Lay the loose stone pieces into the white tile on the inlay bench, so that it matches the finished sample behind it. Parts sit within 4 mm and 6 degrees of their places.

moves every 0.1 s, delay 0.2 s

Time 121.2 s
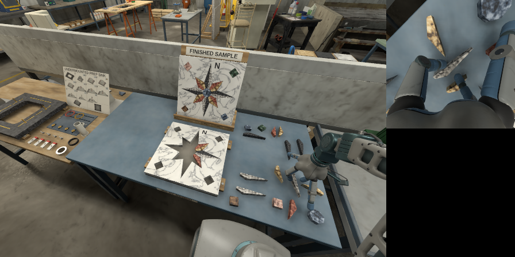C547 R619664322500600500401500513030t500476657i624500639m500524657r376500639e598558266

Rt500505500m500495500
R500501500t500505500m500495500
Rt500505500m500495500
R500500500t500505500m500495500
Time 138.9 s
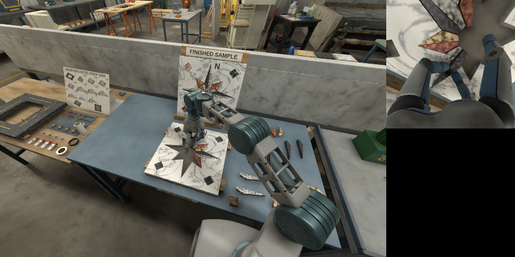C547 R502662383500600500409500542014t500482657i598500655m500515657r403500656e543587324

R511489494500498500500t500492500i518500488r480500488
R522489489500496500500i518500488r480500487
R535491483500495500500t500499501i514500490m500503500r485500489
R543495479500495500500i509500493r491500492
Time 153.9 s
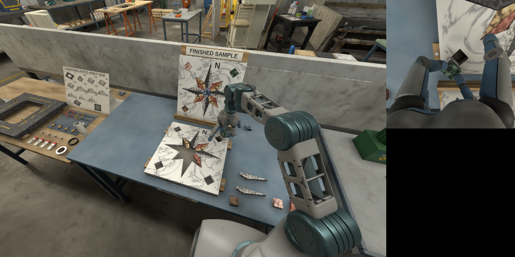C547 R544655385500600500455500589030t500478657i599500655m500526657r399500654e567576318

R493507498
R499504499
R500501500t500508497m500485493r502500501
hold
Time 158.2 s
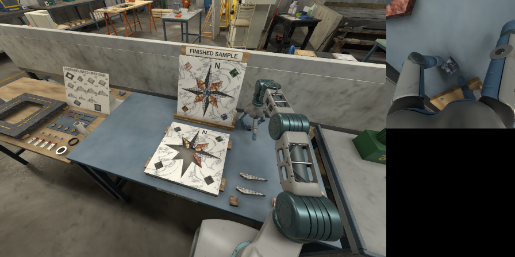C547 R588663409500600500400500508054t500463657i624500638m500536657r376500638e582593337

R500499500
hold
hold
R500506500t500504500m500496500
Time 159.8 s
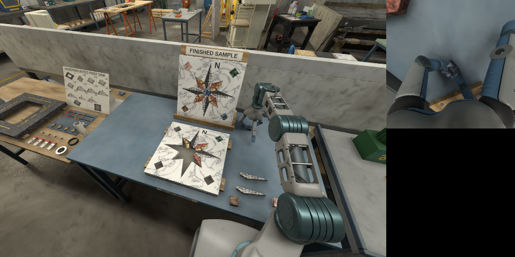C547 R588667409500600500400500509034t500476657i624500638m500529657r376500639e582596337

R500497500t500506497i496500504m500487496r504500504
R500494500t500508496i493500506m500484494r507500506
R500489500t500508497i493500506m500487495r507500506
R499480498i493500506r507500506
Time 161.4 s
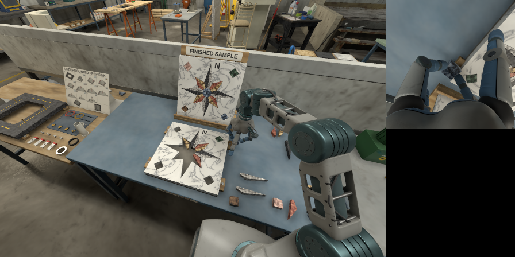C547 R560653373501600501413500549030t500477656i608500651m500526656r399500654e575570305

R465499456499514500500i502500499
R465500457499515501500
R466500456499515501500
R467500456499514500500
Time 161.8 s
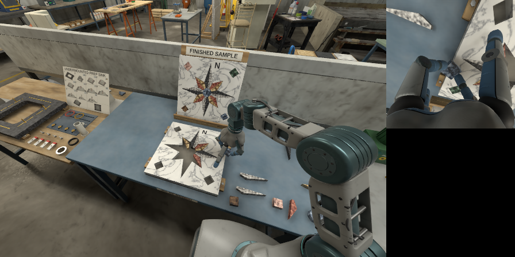C547 R544653354501600501426500567030t500477656i607500651m500526656r402500655e571564291

R467501458499514500500
R470503462499512501500
R474505468500511501500e495491492
R480507474500509500500e495492498
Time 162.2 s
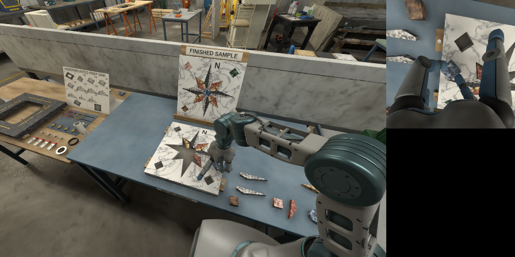C547 R528654333501600500444500583030t500477656i609500650m500526656r403500655e567560281

R485508482499506500500e495496501
R491508489499503501500e497498502
R496507494e498499503
hold
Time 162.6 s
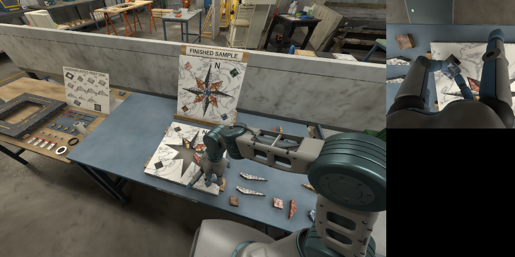C547 R519657323500600500454500589030t500477656i609500650m500526656r403500655e565557279

hold
R500499500500501500500
hold
hold
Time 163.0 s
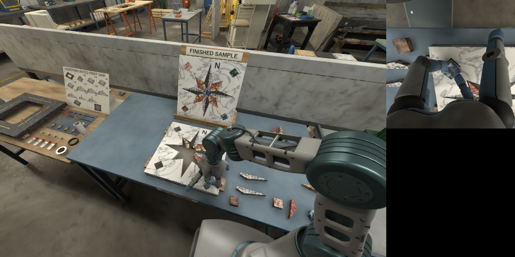C547 R519658322500600500455500589030t500477656i609500650m500526656r403500655e564557279

hold
R500501500
R500502500499500499500
R500502499
R500503500
R501503500
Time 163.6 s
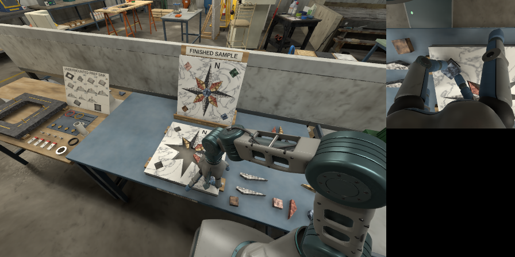C547 R519659322500600500456500590030t500477656i609500650m500526656r403500655e564557280

R500503500
R500502500
R500502500
R500502500
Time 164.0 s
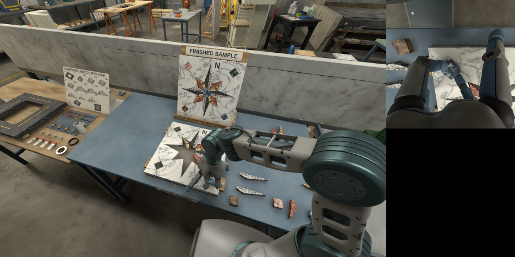C547 R519660322501600499456501590030t500477656i609500650m500526656r403500655e563558280

R500502500
hold
hold
R500500500
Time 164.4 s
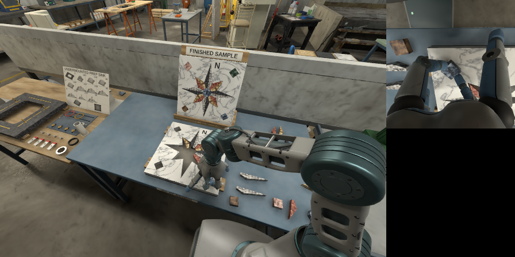C547 R519661322501600499456501590030t500477656i609500650m500526656r403500655e563558281

hold
Rt500506498m500491497
Rt500502499m500497499
R500499500t500499500m500501500
Rt500497500m500503500
R500498500t500495500m500505500
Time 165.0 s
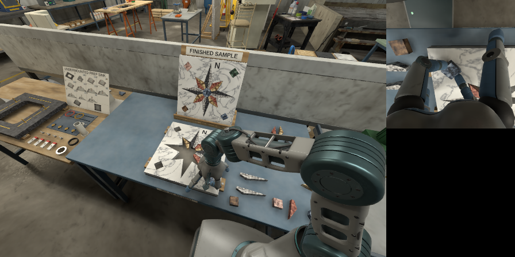C547 R519661322501600499456501590031t500477656i609500650m500527657r403500655e563558281

R501494500t500488500i507500495m500508500r488500494
R503491499t500489501i511500492r482500490
R511489496500503500500m500505501r485500491
R522489493500507500500i509500492r486500490
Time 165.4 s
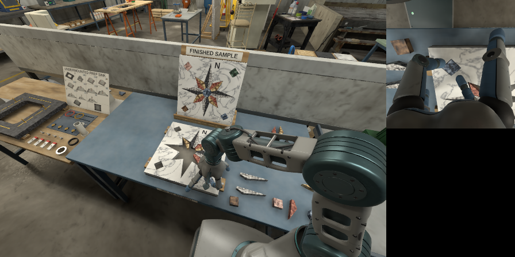C547 R519659322501600499455501590046t500468657i612500648m500533657r397500653e563558280

R535492489500511500500r489500491
R543495485500514500500i505500496r491500493
R548498483500515500500
R550499484500516500500
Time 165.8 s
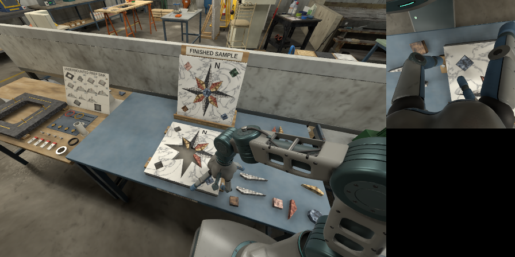C547 R530656318500600499467501594054t500464657i622500640m500537658r380500642e570555274

R551500484500516500500r499500499
R551500483500516500500
R551500483499516499500
R551500484499516499500
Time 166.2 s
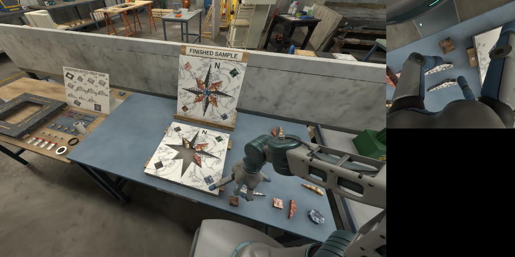C547 R552655311499600500490500600054t500464657i624500639m500537658r376500638e581551260

R550502484500516499500
R548504484500515500500
R542506486500513500500
R536509489500511499500
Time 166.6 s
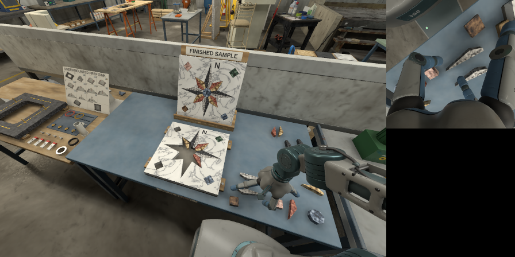C547 R574656303499600500515500599054t500464657i624500639m500537658r376500638e587550246

R527511492500509499500
R518513494500506499500
R510512497500503499500
R504508499
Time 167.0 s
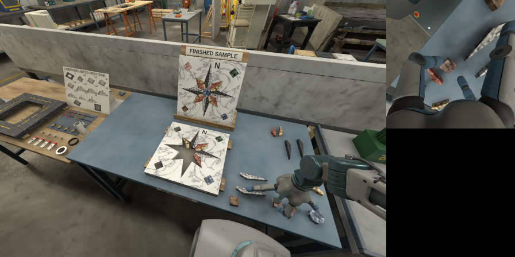C547 R588660298499600500530500595054t500464657i624500639m500537658r376500638e587550242

R501504499
R500501500
hold
hold
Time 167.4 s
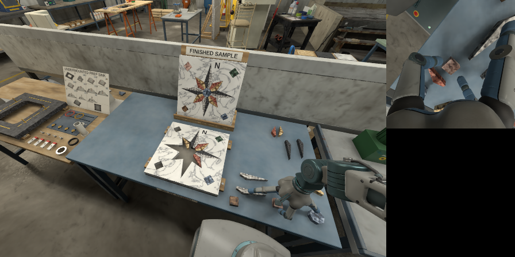C547 R590663298500600500531500595054t500464657i624500639m500537658r376500638e588550244

R500506500t500505500m500494500
R500511500
R500511500t500505500m500494500
R500507500t500505500m500494500e498503504
Rt500505500m500494500
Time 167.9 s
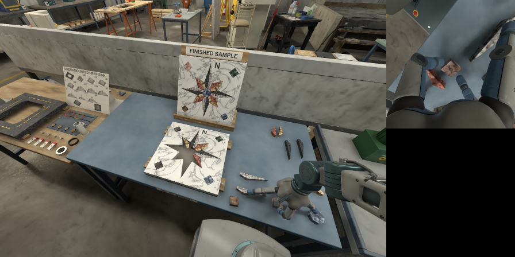C547 R590666298500600500531500595045t500468657i624500639m500532658r376500638e588550246

R499501500t500505500m500494500
Rt500505500m500494500
R500500500t500505500m500494500
Rt500502499m500497498
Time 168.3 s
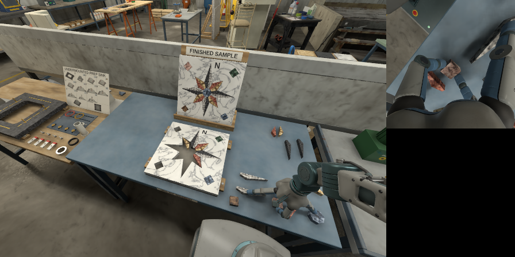C547 R590668298500600500531500595034t500473658i624500639m500526658r376500638e587551247

Rt500505497i498500501m500491495r502500501
R500499500t500509495i495500505m500485492r505500505
R500497500i493500506m500484493r507500506
R500494500t500509496i493500505r507500505
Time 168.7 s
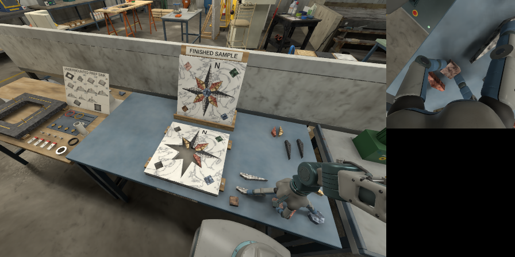C547 R590667298500600500531500595031t500475657i623500639m500524657r377500639e587551247

R500490501i493500505r507500505
R499481501i493500505r507500505
R495474504i493500505r507500505
R484474514500497500500i493500505r507500505
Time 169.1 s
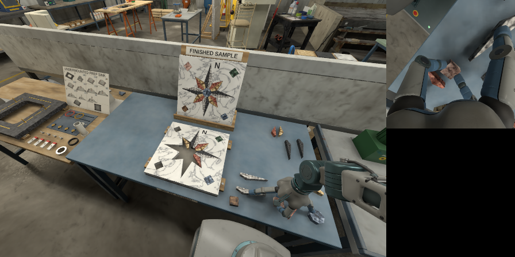C547 R590664298500600500531500595030t500475657i614500646m500524657r386500646e587551245

R473479526500494500500i493500505r507500505
R465488533499493500500i493500504r507500504
R461495535499493501500
R460499536500492501500
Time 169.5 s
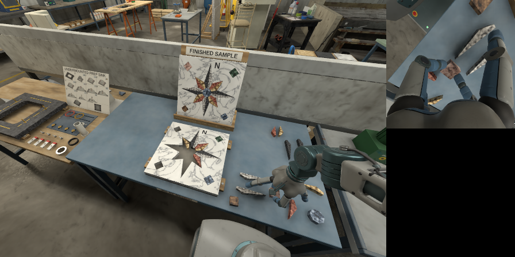C547 R582654306500600500526500597030t500475657i606500652m500524657r394500652e587550243

R460500537501492500500i497500502r504500502
R460500537501492500500i496500502r504500502
R460500536500492500500
R460500536500492501500i499500500r503500501e481511537
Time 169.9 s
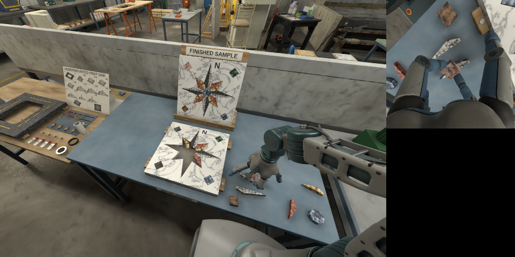C547 R564653322500600500514500599030t500475657i602500654m500524657r399500654e584551260

R461500536501492501500i499500500
R461500535501492500500
R460500537501492500500
R460500537501492500500
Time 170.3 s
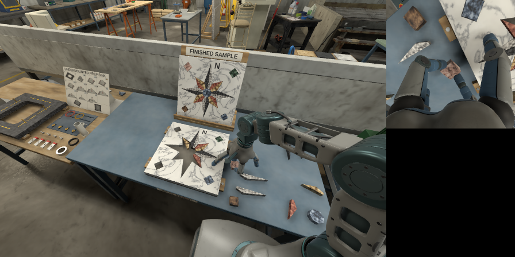C547 R547653338500600499502501600030t500475657i599500655m500524657r402500656e576556278

R461499536501492501500
R461500536501492501500
R460500536501492500500
R460500536501492500500
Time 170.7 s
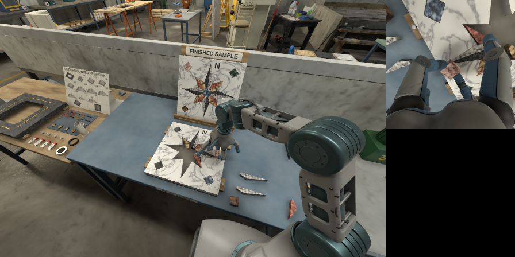C547 R532653352500600499492501600030t500475657i598500655m500524657r403500656e566562295

R460500536500492500500e470523535
R461500537500492500500
R461500536501492500500
R459500536501492501500
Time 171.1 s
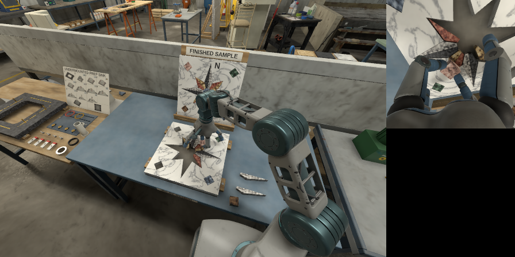C547 R513653370500600499478501598030t500475657i598500655m500524657r403500656e554570311

R460500536501492501500
R461501536501492500500
R462502535501493500500
R465503531501493500500
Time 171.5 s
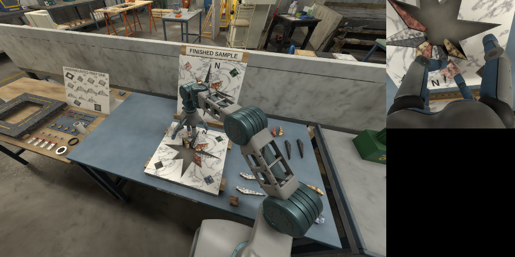C547 R496653387500600499466501594030t500475657i598500655m500524657r403500656e539579326

R471505527501494500500
R477507521501496501500
R483508515501497501500
R491508509
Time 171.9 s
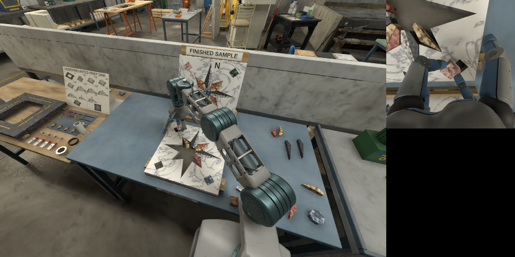C547 R482655399500600499457501590030t500475657i598500655m500524657r403500656e522590338

R496506505501499500500
R499503502
R500501500501500500500
R500500500
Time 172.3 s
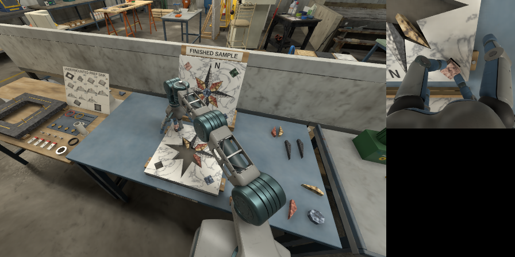C547 R478658403500600499455501589030t500475657i598500655m500524657r403500656e516596342

hold
hold
R500500500501499500500
R500502500e501495496
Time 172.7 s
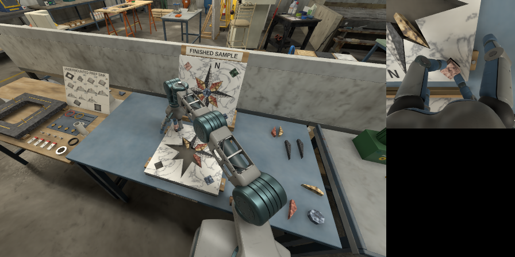C547 R478659403500600500455500589030t500475657i598500655m500524657r403500656e516596341

R500503500501499501500
R500503500
R501502500
R500502499
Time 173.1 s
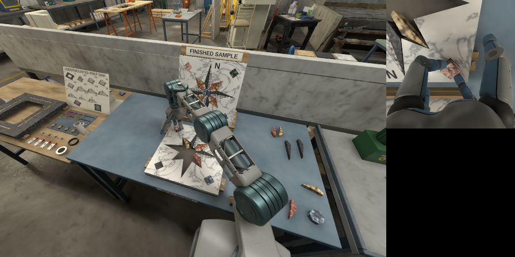C547 R478660403499600501454498589030t500475657i598500655m500524657r403500656e516595341

hold
R501501500
R500502500
R500502500
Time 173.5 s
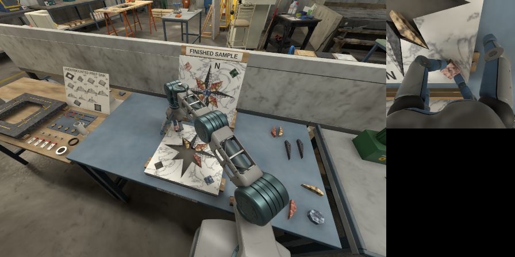C547 R478661403499600501454498589030t500475657i598500655m500524657r403500656e517596341

hold
hold
Rt500506498i499500500m500488495
R500499500t500502499i499500500m500496498
R500498500t500499500i501500500m500501500
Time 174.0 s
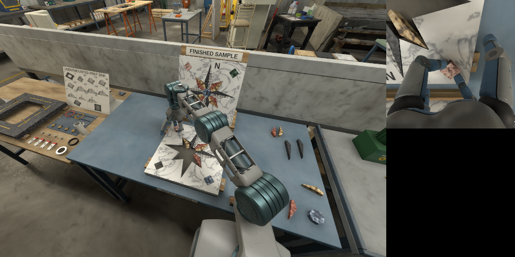C547 R478662403499600501454498589030t500475657i598500655m500524657r403500656e517596341

R500497500t500497500i501500500m500503500
R501494500t500496500m500504500
R502490498
R509487491i511500494m500504500r488500494
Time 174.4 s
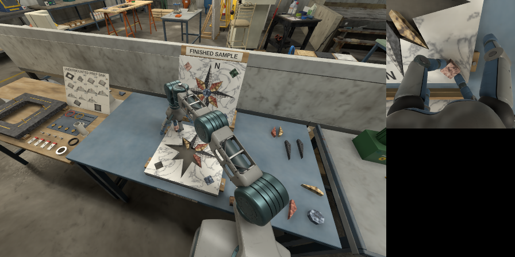C547 R478661403499600501454498589035t500473657i598500655m500526657r403500656e517596341

R519487483499499499500t500499500i517500490r482500489
R531489475499497499500t500499500i520500487r482500489
R537494468498496500500i514500490r486500490
R541497464498497500500i510500492r490500492
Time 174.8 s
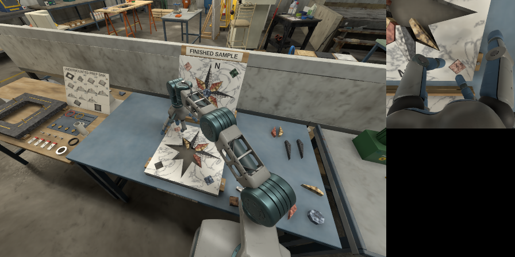C547 R484655398500600501453499588041t500470657i610500649m500530657r390500649e521590338

R543499463498497499500i506500495r493500494e541477470
R543500462497496499500i504500496r495500496e539481471
R543500462497496499500
R543499463497497500500
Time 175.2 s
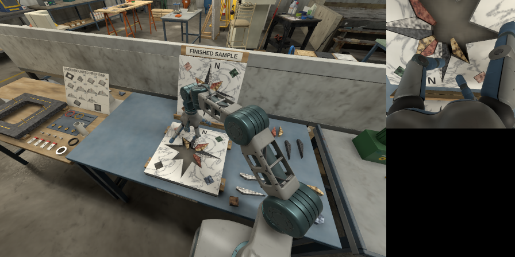C547 R499654384500600500449500586042t500470657i622500640m500531657r379500640e539578325

R542499463497497500500
R542500463498496499500
R543500463498496499500
R543500463497497499500
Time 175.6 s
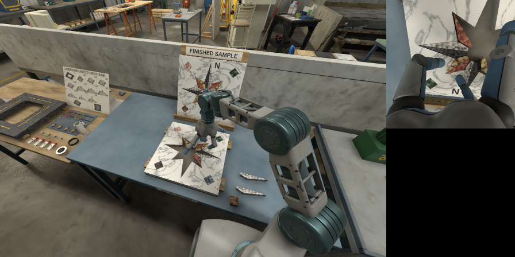C547 R520654366501600497444503583042t500470657i624500638m500531657r376500638e554569311

R543500464497497499500
R542500464497496499500
R542499463498496499500
R542499463498497500500
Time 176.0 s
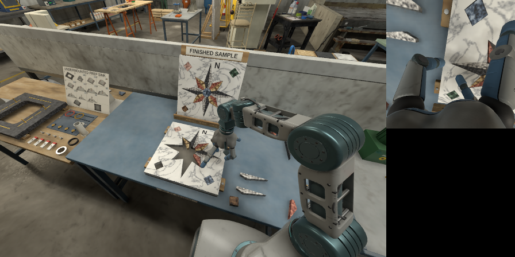C547 R538654349502600495439506579042t500470657i624500638m500531657r376500638e567561296

R542500463497497500500
R542500464497497499500
R542500464498497499500
R543499463498497499500
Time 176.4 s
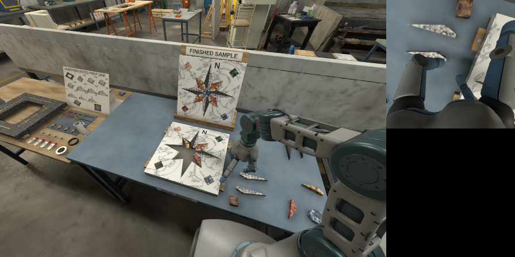C547 R556654332502600492435508576042t500470657i624500638m500531657r376500638e577555281

R543499463498496499500
R542500463497496499500
R542500463497497499500
R542501464498497499500
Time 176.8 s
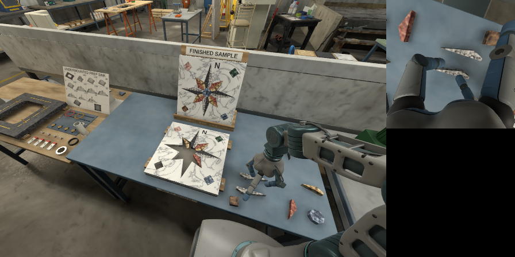C547 R575654316504599490431510572042t500470657i624500638m500531657r376500638e584551264

R541503465498497499500
R537506468498497499500
R532509473498498500500
R524512480
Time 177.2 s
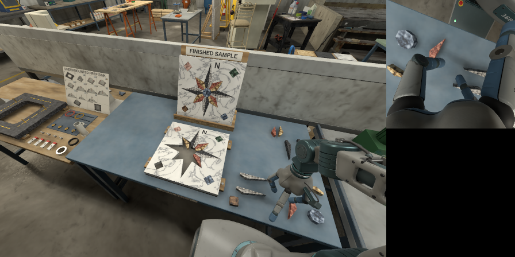C547 R593655300505599488428512568042t500470657i624500638m500531657r376500638e588550250

R516515486499499499500
R508513493
R500500500500500500500
hold
